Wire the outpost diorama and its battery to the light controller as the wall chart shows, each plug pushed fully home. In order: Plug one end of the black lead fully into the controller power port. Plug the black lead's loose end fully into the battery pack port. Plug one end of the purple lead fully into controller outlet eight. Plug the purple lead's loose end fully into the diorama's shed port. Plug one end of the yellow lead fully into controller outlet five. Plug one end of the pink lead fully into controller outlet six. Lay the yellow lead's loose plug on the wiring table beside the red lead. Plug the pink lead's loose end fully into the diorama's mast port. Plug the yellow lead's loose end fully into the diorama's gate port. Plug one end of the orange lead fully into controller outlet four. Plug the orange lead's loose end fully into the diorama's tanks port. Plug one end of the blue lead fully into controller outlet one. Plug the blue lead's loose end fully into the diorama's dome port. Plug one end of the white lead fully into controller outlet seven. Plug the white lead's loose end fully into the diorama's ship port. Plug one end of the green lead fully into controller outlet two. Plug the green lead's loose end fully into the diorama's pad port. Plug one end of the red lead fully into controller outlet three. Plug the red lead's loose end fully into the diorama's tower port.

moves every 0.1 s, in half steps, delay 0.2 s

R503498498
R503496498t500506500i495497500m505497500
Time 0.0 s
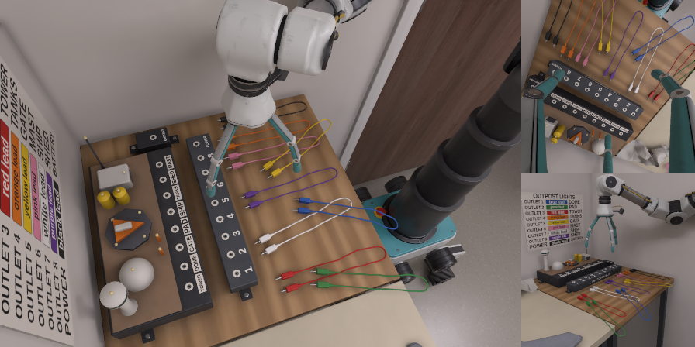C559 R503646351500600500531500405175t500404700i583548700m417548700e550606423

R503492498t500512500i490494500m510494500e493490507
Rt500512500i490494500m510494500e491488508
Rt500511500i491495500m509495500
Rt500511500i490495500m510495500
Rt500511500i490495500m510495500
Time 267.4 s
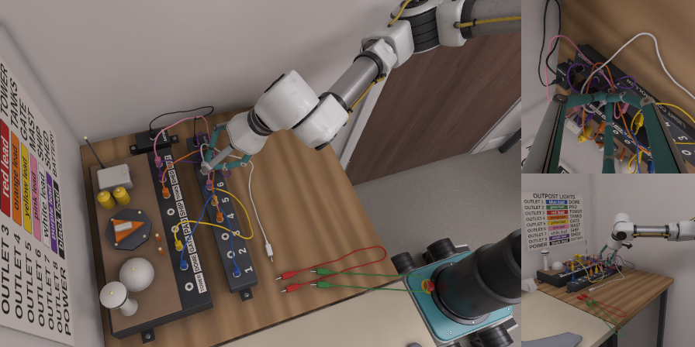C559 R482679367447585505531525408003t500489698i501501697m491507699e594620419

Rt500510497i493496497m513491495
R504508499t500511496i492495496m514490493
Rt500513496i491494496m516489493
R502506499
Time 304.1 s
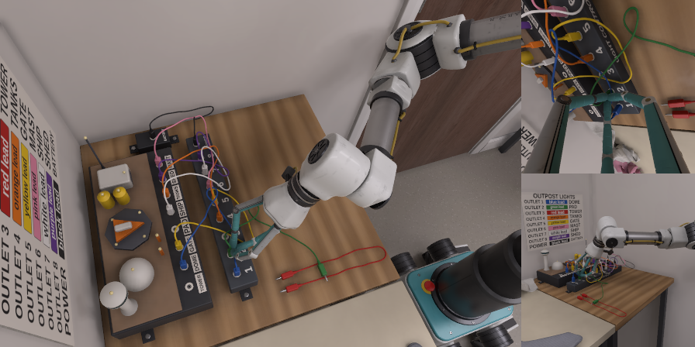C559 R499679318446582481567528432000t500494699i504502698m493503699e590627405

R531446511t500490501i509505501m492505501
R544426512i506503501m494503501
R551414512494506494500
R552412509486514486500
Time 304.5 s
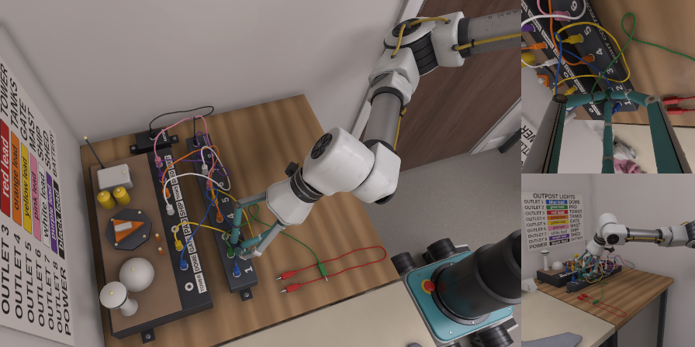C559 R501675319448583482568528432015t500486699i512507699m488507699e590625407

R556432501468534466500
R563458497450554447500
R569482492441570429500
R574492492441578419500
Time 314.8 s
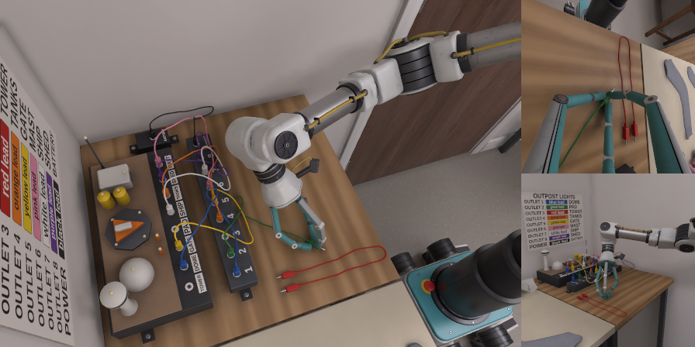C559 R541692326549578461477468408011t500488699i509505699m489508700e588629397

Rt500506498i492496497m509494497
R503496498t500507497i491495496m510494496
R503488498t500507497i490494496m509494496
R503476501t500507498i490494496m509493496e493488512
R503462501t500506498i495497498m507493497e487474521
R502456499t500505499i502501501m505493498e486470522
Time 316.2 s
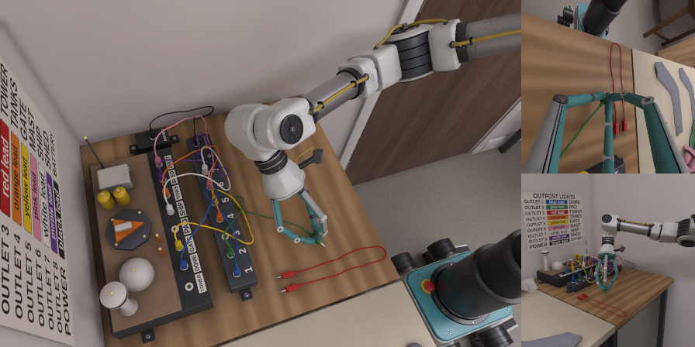C559 R541683326549578461477468408005t500488699i503502698m490507699e586624401

R502476499i497498499m506493497
R486446500500498514500
R462412501497494535500
R432384502498488562500t500506498i498499499m507493497
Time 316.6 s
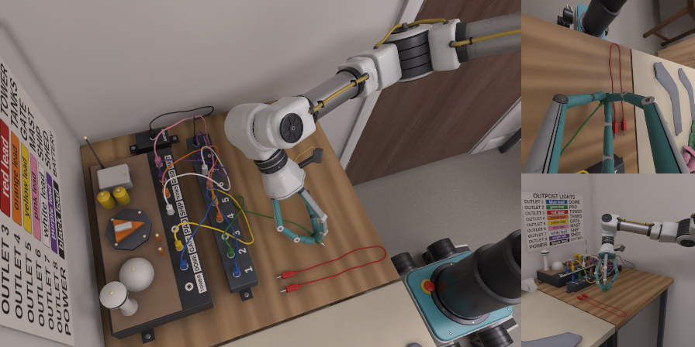C559 R541682326549578461477468408005t500488699i502501697m490506699e586624401

R401370503500482587500t500508497i496498498m509492496
R381382502506476599500t500509497i495497497m510491495
R371406502512472600500t500510497i494496497m512489495
R367440502520470592500t500511497i493495497m514488494
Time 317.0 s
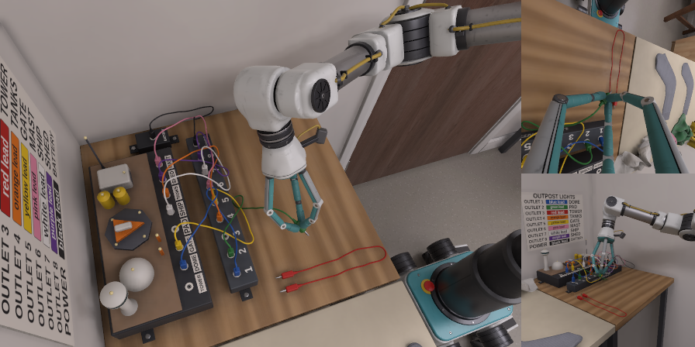C559 R528665327523590462494463407004t500489699i501501697m490506699e584618408

R364470502527470583500t500513496i492495496m515487493
R361492501535470575500
R360500499542470566500t500513495
R372514499543472553500
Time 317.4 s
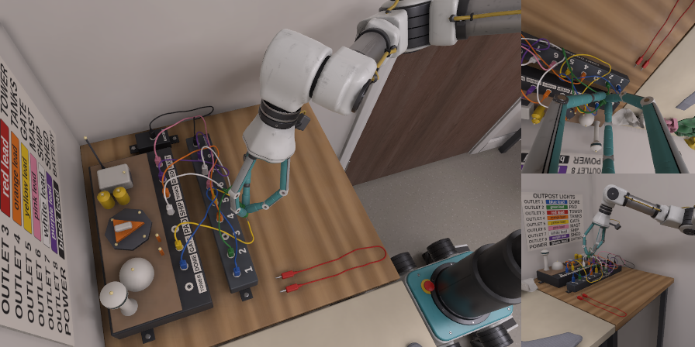C559 R500653328475593472529480407002t500489699i500500696m490506699e582613409

R392536500538478542500
R426564501528486527500
R462590501516492516500
R487592502
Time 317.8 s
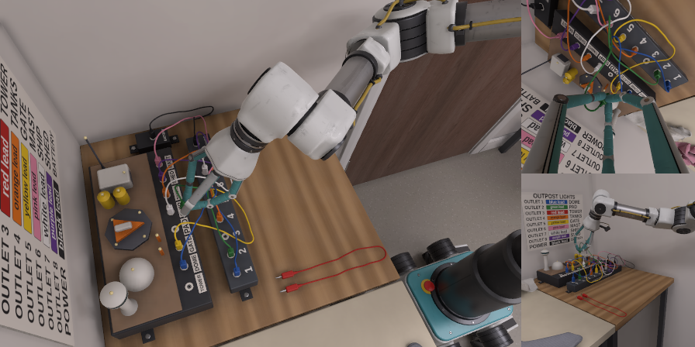C559 R475655329448584487547515413002t500489699i500500696m490506699e578612401

R500580500502500503500
R502550499t500508498i496498499m512493496
R504526499
hold
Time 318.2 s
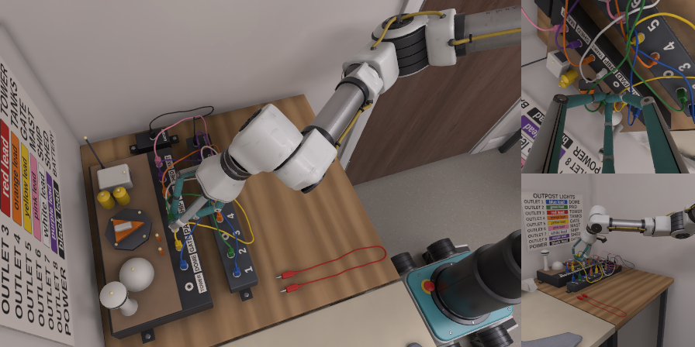C559 R469670330443582491549524416002t500489699i500500696m490506699e579617397

Rt500509497i495497498m512491495
hold
hold
R498498501497500492500
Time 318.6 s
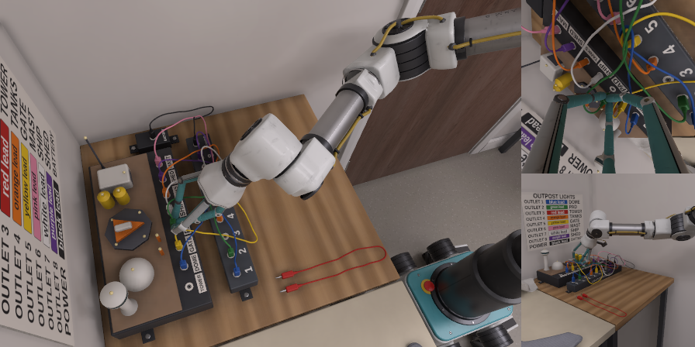C559 R469673330443581491548525416002t500489699i501500696m491508699e580618397

R496498501494500484500
R497498499
R501500497497498492500
R503502498
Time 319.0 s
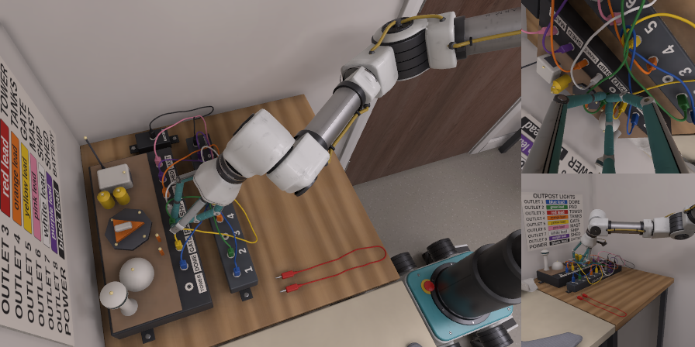C559 R469674330447584489549520415002t500489699i501500696m491508699e579617396

R503500498
R503504498
R502506499
hold
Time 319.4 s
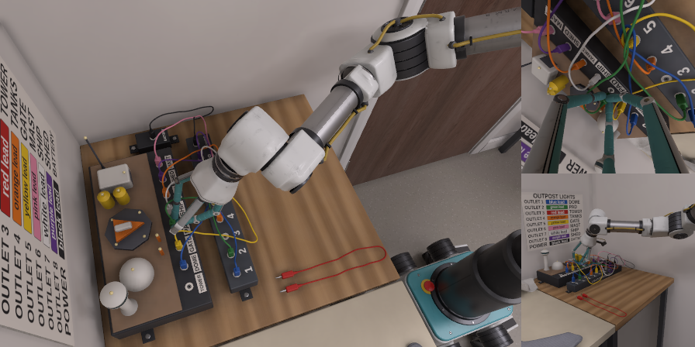C559 R469674330449585488550519416002t500489699i501500696m491507699e578617395

hold
hold
R504502499498502501500
R506506501
R506508501498500501500t500511496i493496497m513490494
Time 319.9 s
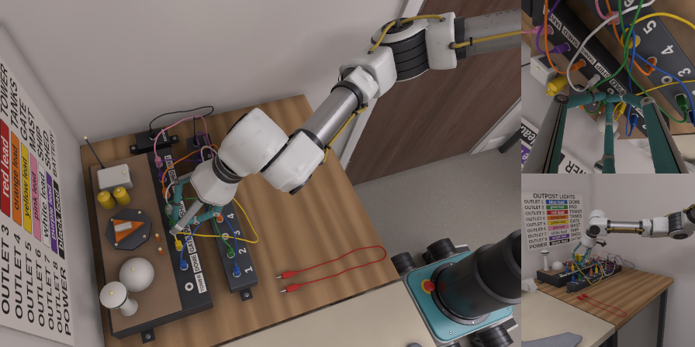C559 R469675330449585488550519416002t500489699i501500696m491507699e578617395

R506508501t500512495i491495496m515489493
R504508499t500514495i490494495m517488492
R504508499
R504508499500500500500t500513496i490494496
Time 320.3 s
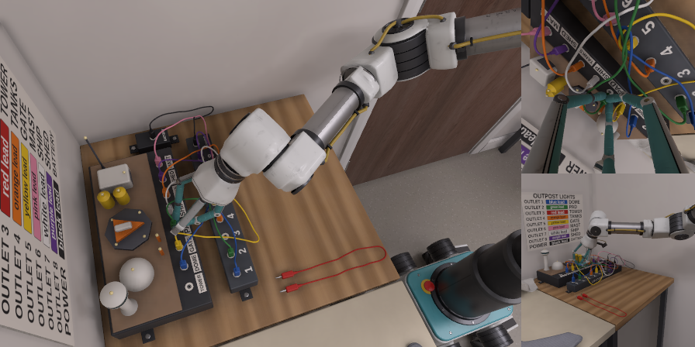C559 R469676330448585488550518415002t500490699i500501696m491507699e579618396

hold
hold
hold
R501504497
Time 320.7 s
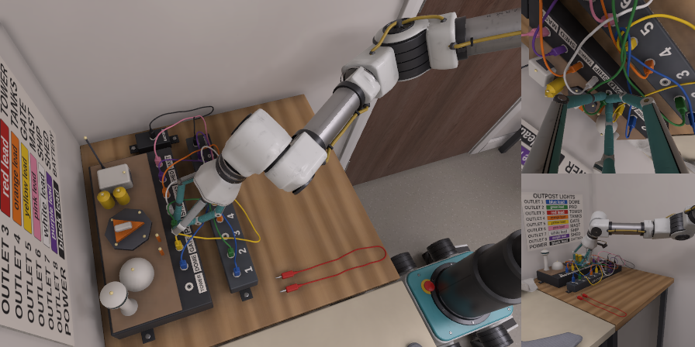C559 R470676330448584487550518415002t500490699i499500696m491507699e579618396

R499504498
R498504497
hold
hold
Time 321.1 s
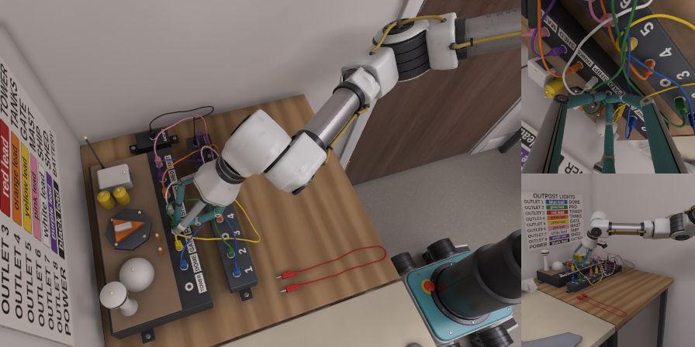C559 R469677330448585487550518415002t500490699i499500696m491507699e579618396

R502502499i491494496
R504500499t500509497i496497498m512491495
Rt500501499i506503502m503496498
R504498499t500496501i513507504m496500500
